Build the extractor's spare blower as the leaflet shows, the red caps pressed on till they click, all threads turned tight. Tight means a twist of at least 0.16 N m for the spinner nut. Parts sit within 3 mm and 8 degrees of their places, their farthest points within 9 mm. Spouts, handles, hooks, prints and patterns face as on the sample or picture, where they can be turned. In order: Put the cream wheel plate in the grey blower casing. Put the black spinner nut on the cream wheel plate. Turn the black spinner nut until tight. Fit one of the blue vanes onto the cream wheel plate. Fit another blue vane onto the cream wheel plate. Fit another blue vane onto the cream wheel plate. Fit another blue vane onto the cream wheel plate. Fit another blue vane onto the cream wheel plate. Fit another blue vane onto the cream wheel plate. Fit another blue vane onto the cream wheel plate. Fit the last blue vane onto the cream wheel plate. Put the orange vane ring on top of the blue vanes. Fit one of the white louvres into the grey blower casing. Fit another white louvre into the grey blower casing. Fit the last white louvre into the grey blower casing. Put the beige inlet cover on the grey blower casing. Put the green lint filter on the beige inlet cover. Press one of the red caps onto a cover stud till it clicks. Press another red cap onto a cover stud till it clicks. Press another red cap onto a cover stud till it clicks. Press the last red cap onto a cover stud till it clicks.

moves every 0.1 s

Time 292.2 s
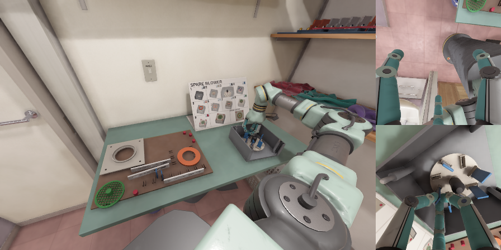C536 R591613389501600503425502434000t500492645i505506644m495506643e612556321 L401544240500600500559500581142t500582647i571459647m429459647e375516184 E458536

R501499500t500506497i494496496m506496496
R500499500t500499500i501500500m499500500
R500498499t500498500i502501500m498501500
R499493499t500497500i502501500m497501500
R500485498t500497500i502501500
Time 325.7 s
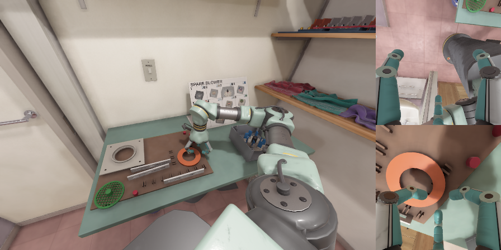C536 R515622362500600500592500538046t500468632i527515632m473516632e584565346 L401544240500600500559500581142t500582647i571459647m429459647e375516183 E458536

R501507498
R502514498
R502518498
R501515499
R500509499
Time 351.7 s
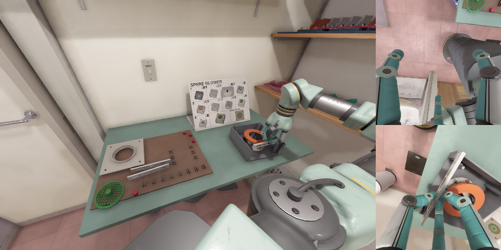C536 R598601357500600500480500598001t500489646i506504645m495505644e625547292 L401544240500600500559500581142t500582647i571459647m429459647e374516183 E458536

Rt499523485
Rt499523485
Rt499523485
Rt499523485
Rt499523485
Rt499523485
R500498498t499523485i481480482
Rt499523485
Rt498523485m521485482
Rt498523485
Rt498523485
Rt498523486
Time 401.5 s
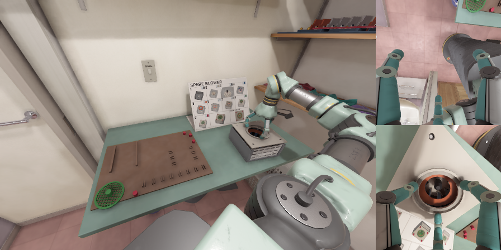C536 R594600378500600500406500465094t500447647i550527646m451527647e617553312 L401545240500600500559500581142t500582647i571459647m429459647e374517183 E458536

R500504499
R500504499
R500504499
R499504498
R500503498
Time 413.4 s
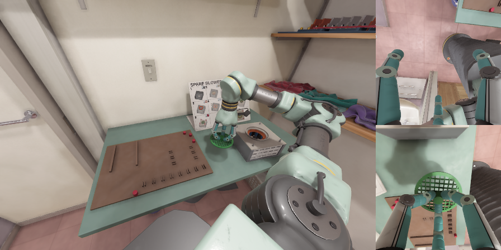C536 R541595357500600499467499406014t500485646i513507646m486508646e604554331 L401544240500600500559500581142t500582647i571459647m429459647e375516183 E458536

R559492523501498499500
R560492523t500515492i481488488m520489488
R560492522500498499500t500517491i479487486m522488486
R560492522i478487485m523488485
R559493522501498499500
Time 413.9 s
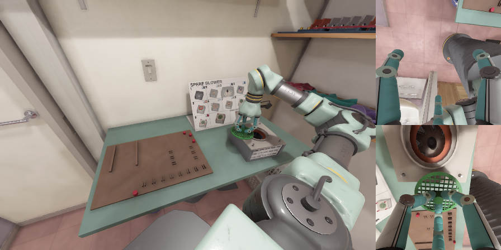C536 R571591369499600499469499405014t500485646i513507646m486508646e613555319 L401544240500600500559500581142t500582647i571459647m429459647e375516183 E458536

R559494523501498499500
R558500522
R554508520
R537517513501499500500
R520521506
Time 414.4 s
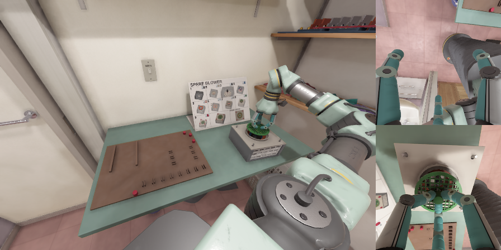C536 R593594378500600499471499404014t500485646i513507646m486508646e616553314 L401544240500600500559500581142t500582647i571459647m429459647e374516183 E458536

R506516501
hold
hold
hold
hold
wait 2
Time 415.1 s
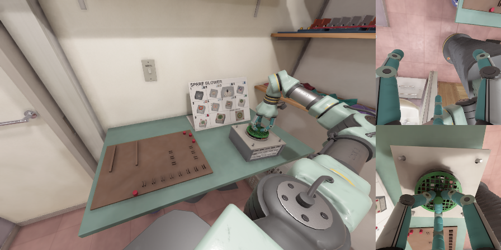C536 R594598378500600500471500404014t500485646i513507646m486508646e617554313 L401544240500600500559500581142t500582647i571459647m429459647e374516183 E458536

hold
hold
R498498498
hold
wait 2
R500501497500497500500
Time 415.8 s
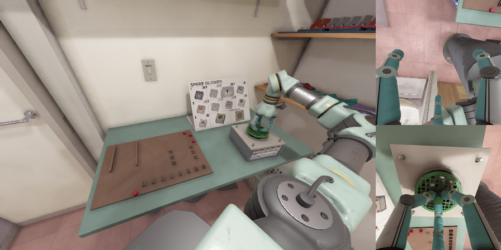C536 R594598378500600500471500404014t500485646i513507646m486508646e617554313 L401544240500600500559500581142t500582647i571459647m429459647e375516183 E458536

R499504497500495500500
R500506497
R500506498
R500505498
R500505498
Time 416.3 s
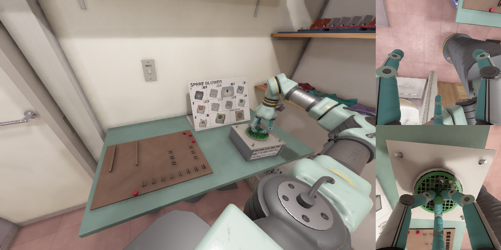C536 R594601378500600500475500403014t500485646i513507646m486508645e617554312 L401544240500600500559500581142t500582647i571459647m429459647e374516183 E458536

Rt500513494i483491491m516491491
Rt500513493i482491490
R500502499t500515492i480490488m518490489
Rt500518490i478489485m520489487
Ri477488485m521488487
hold
R500498499
R500494499
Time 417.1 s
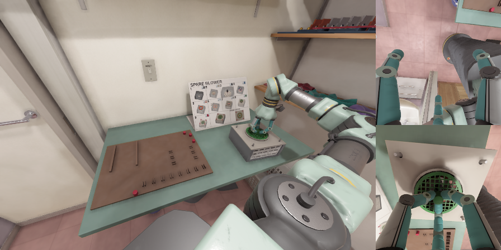C536 R594602378499600500475500403014t500485646i513507646m486508645e617554312 L401544240500600500559500581142t500582647i571459647m429459647e375516183 E458536

R500491499
R500489499t500513494i483492491m515491492
R500491499i484492491
hold
Rm516491491
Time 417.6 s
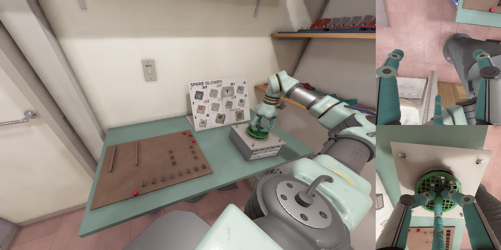C536 R594599378500600500475500403015t500485646i513508646m485508646e617553313 L401544240500600500559500581142t500582647i571459647m429459647e375516183 E458536

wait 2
R500501498500499499500
R500503498501498498500
R500505498501498498500
R500505498
R500505498
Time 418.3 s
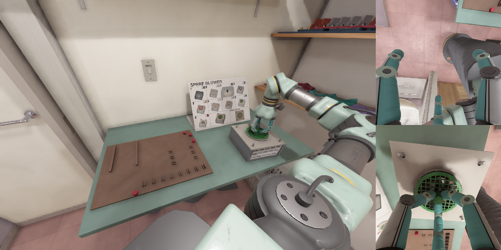C536 R594601378502600501477501403015t500485646i513508646m485508646e617554312 L401544240500600500559500581142t500582647i571459647m429459647e375516183 E458536

R500505499
hold
hold
R500499498t500513493i483490489m518491490
Ri484490491m517492491
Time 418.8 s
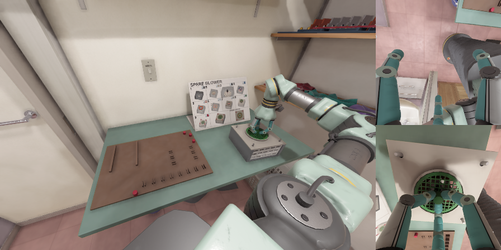C536 R594602378502600501477501403015t500485646i513508646m485508646e617554312 L401544240500600500559500581142t500582647i571459647m429459647e375516183 E458536

hold
Rt500509495i488493493m512493493
Rt500503499i496497498m504497498
R500498499t500499500i501500500m499500500
Rt500498500i502501500m498501500
R500496499t500497500i502502500m497502500
R500483499t500496500i503502500m497502500
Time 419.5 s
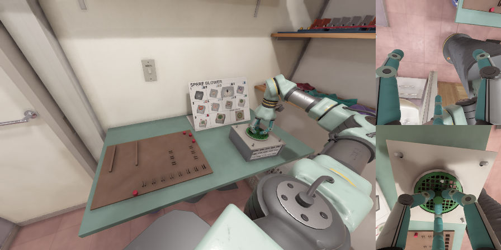C536 R594602378502600501477501403020t500482646i515508647m483510646e617554312 L401544240500600500559500581142t500582647i571459647m429459647e375516183 E458536

R496469499500499500500t500495500i505503500m496503500
R478471500500498500500m498501501
R456485502500496500500
R441500503500495500500
R435509504500494500500
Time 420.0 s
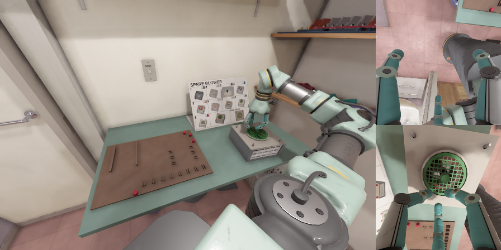C536 R582594379502600501481501402029t500478646i520511647m480511647e613552319 L401544240500600500559500581142t500582647i571459647m429459647e374516183 E458536

R435513503500494500500
R435514503500494501500
R435513503499495501500
R435513503500495501500
R435513503500494501500
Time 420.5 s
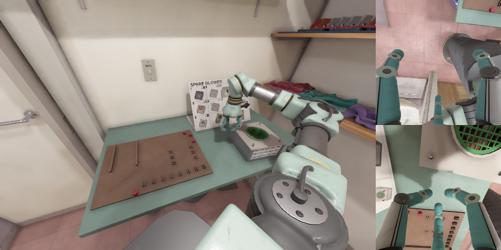C536 R555600381501600500489500401029t500478646i520511647m480511647e601554333 L401544240500600499559500581142t500582647i571459647m429459647e375516183 E458536

R435514503500494501500
R435514503500494501500e457504532 Le500500502
R436514503500495501500
R438517504500495501500
R442522503500495501500
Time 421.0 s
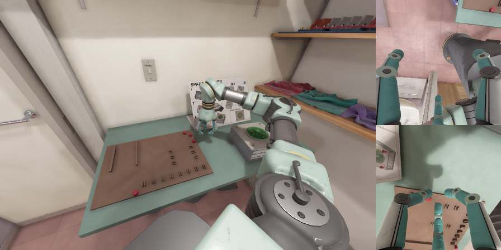C536 R523608384501600500499500400029t500478646i520511647m480511647e583557347 L401544240500600500559500581142t500582647i571459647m429459647e375516183 E458536

R455526502500495501500
R472526501
R487518500
R496508499
hold
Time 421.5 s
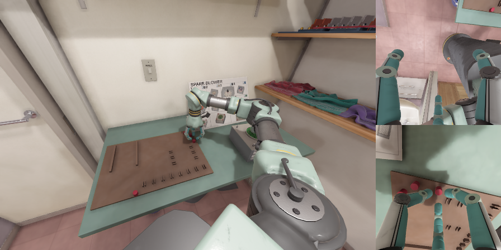C536 R511618385500600499503499400029t500478646i520511647m480511647e573561351 L402544240500600500559500581142t500582647i571459647m429459647e375516183 E458536

hold
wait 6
R501499499
hold
hold
hold
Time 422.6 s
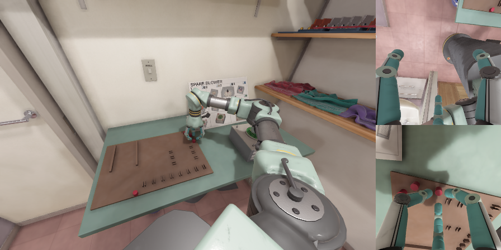C536 R511618385500600500503500400029t500478646i520511647m480511647e573561351 L402544240500600500559500581142t500582647i571459647m429459647e375516183 E458536

R501506498
R501513498
R501516498
R501513499
R500507499
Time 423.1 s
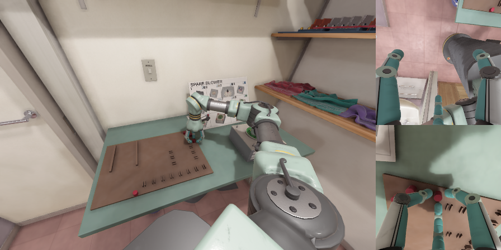C536 R511624385500600500503500400029t500478646i520511647m480511647e573563351 L402544240500600500559500581142t500582647i571459647m429459647e375516183 E458536

R500502499
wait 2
Rt500504500i495497500m505497500
hold
Rt500504500m505497500
Rt500504501i495497500m505497500
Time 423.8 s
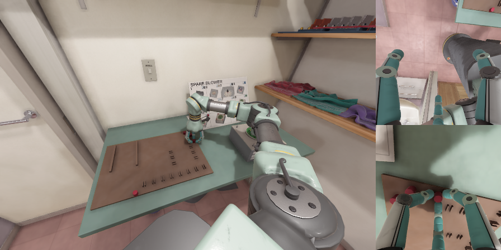C536 R511624385500600500503500400020t500481646i516509647m484509647e573564351 L402544240500600500559500581142t500582647i571459647m429459647e375516183 E458536

Rt500504501i495497500m505497500
Rt500505500i495497500m505497500
Rt500502499i498499499m502499499
Rt500510495i488493493m512493493
Rt500518490i478487485m522487484
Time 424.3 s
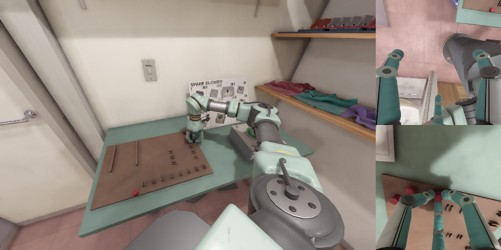C536 R511624385500600500503500400014t500484647i513507647m488507647e573564351 L402544240500600500559500581142t500582647i571459647m429459647e375516183 E458536

Rt500522487i473484479m528484479
Rm526485480
Ri475485481
hold
Rm524484481
hold
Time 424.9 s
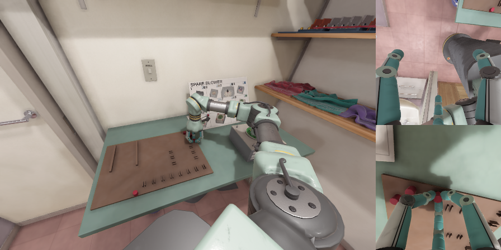C536 R511624385500600500503500400010t500486646i511507646m490507646e573564351 L402544240500600500559500581142t500582647i571459647m429459647e375516183 E458536

hold
R501486499
R504473498
R515460496
R529457493
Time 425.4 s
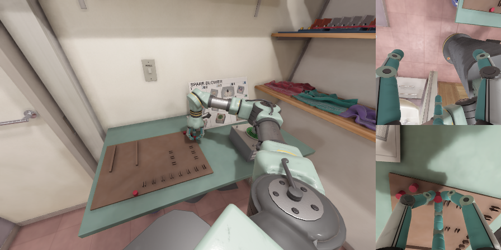C536 R513617384500600500503500400010t500485646i511507646m489507646e575561350 L402544240500600499559500581142t500582647i571459647m429459647e375516183 E458536

R543461491
R552468489
R557476488
R559481487
R559484487
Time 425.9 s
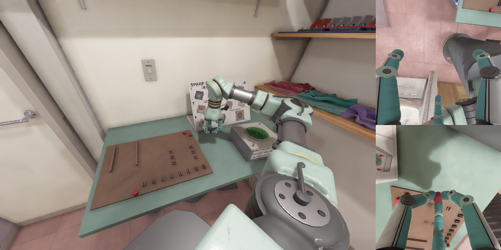C536 R535604380499600500503500400010t500485646i511507646m489507646e593555340 L402544240500600500559500581142t500582647i571459647m429459647e375516183 E458536

R560486487500499499500
R560486487
R560486487
R560486487
R560486487
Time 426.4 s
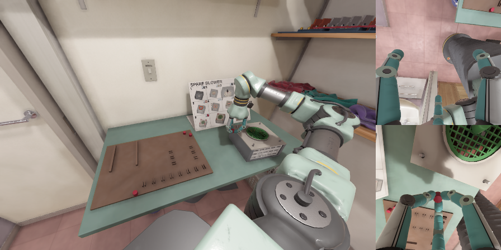C536 R562598374500600500504500400010t500485646i511507646m489507646e609553324 L401544240500600500559500581142t500582647i571459647m429459647e375516183 E458536

R560486487i476484481
R560486487e522497467
R560486487
R559486487m523483481
R560487487
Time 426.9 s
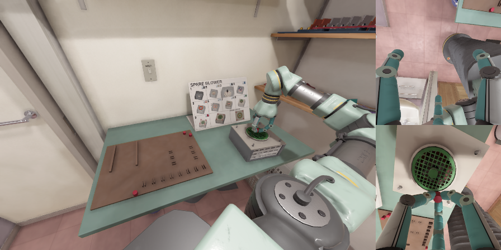C536 R589592369500600500504500400010t500485646i511506646m489506646e620551308 L401544240500600500559500581142t500582647i571459647m429459647e374516183 E458536

R560488487
R559494487e511492473
R555501487e509498476
R539513491
R522520494
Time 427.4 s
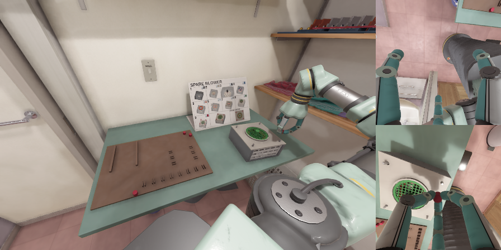C536 R614592364499600500504500400010t500485646i511506646m489506646e624549296 L401544240500600500559500581142t500582647i571459647m429459647e374516183 E458536

R507516497
R502507498
hold
Rt500522487i477484482m524484482
hold
hold
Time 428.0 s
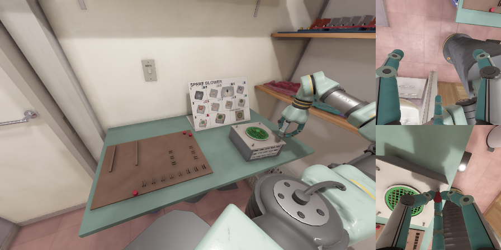C536 R616596363500600500504500400010t500485646i511506646m489506646e625551295 L401544240500600500559500581142t500582647i571459647m429459647e374516183 E458536

hold
R500504498
R500509498
R500512497
R500512498
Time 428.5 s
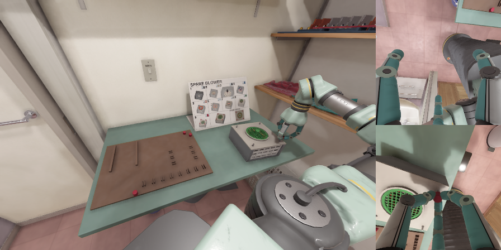C536 R616600363500600500504500400010t500485646i511506646m489506646e625552294 L401544240500600500559500581142t500582647i571459647m429459647e374516183 E458536

R500508498
hold
hold
hold
R500502499
R500506499
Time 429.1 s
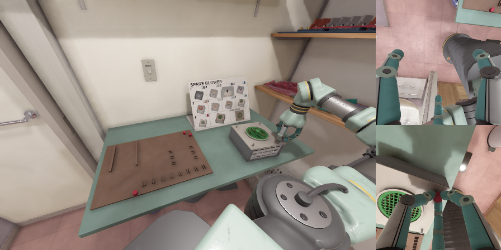C536 R616602363500600500504500400010t500485646i511506646m489506646e625553294 L401544240500600500559500581142t500582647i571459647m429459647e374516183 E458536

R500508499
R500508499
R500509498i477483482m523483482
R500512498e501509500
R500511499e499509499
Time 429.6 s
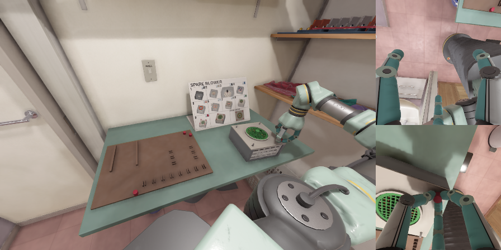C536 R616604363500600501504501400010t500485646i511506645m490506645e626555294 L401544240500600500559500581142t500582647i571459647m429459647e375516184 E458536

Ri475486482m525486482
hold
hold
hold
R501505499t500516492i481488487m519488487
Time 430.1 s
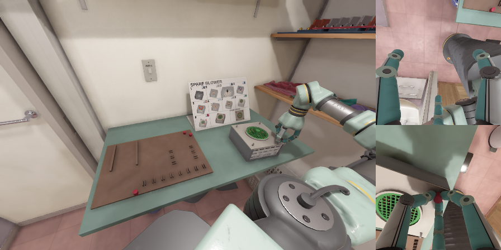C536 R616604364500600502504502400010t500486645i511507645m491507645e626555294 L401544240500600500559500581142t500582647i571459647m429459647e375516184 E458536

R500500499t500506498i493496497m507496497
R500499499t500499500i501500500m499500500
R500497499t500498500i501501500m498501500
R500485499t500497500i502501500m498501500
R496471500500501500500t500496500i503501500m497501500
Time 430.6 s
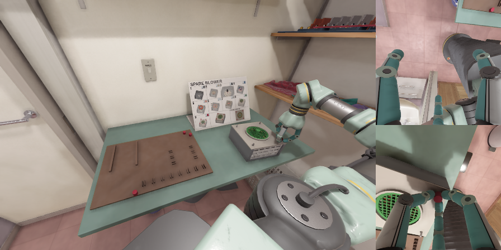C536 R616602363500600500504500400016t500483646i513509646m488509646e625554294 L401544240500600499559500581142t500582647i571459647m429459647e374516183 E458536

R482461504500502500500t500494500i506503500m493503500
R465463509500504500500t500496500e492489521
R450477514500506500500
R442491518500507500500m497501501
R439503519500507500500
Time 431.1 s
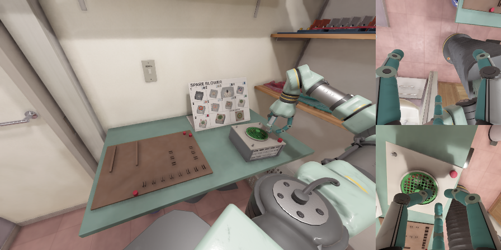C536 R600591368500600500497500400028t500478646i519511646m481511646e622550304 L401545240500600500559500581142t500582647i571459647m429459647e374517183 E458536

R438508518500507500500t500499501
R438511517500507500500
R438512517501507501500e475510541
R439512518501506501500
R439511517500506501500
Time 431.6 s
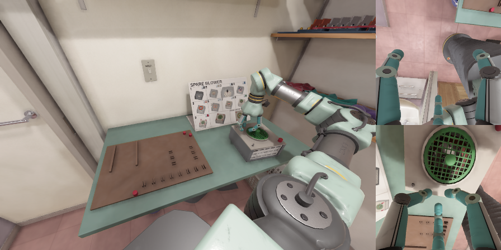C536 R575596376500600500488500401030t500477647i519511646m480512647e612554321 L401544240500600500559500581142t500582647i571459647m429459647e374516183 E458536

R439511518500507500500
R439512518500507500500
R439512518501507500500
R439512517501507501500
R439512517500507501500
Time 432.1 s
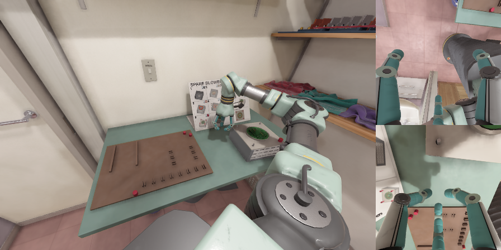C536 R545602386501600500476500403030t500477647i519512646m480512647e596555338 L401544240500600499559500581142t500582647i571459647m429459647e375516183 E458536

R439512517500507501500
R439512518500506500500e449504531
R439513518501506500500
R441516517501507500500
R446521515501507500500
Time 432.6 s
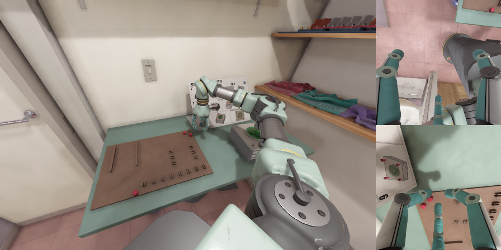C536 R518609395500600500466500406030t500477647i519512646m480512647e573557351 L402544240500600500559500581142t500582647i571459647m429459647e375516183 E458536

R460525511
R475525506500503501500
R489517502500502501500
hold
R500500499
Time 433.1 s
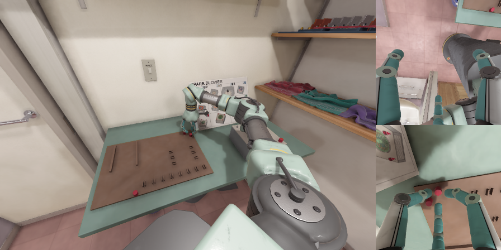C536 R507618398500600499461499408030t500477647i519512646m480512647e562562355 L402544240500600500559500581142t500582647i571459647m429459647e375516182 E458536

R500499499501500500500
hold
hold
hold
hold
